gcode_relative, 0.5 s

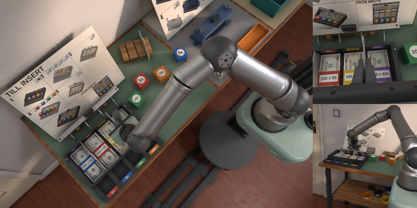R 525 -427 109, 1 -66 -76, -100 -1 0, 2. Base. Camera 590 -143 1038, -24 -23 -94, -70 71 1

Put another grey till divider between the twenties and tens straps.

G91 G1 X0.3 Y-2.3 Z-21.9 A2.3 B0.1 C0.0 S0.0
